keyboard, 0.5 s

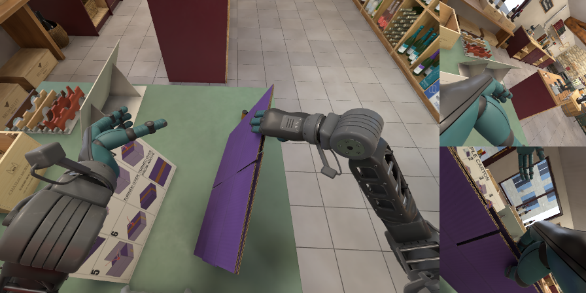R 115 432 319, -18 82 53, -94 -30 15, 6, tips 16 39 123, 19 61 125, 5 59 126, -13 58 121. L -154 293 247, 56 22 80, 82 -31 -49, 96, tips 15 12 123, 21 -106 124, 4 -106 125, -13 -107 122. Base. Head -25 58. Camera 754, 0 85 53, 100 0 0

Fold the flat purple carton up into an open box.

R> a11 r23 w26 k4 e17 l10 x6 index 0 -1 -1
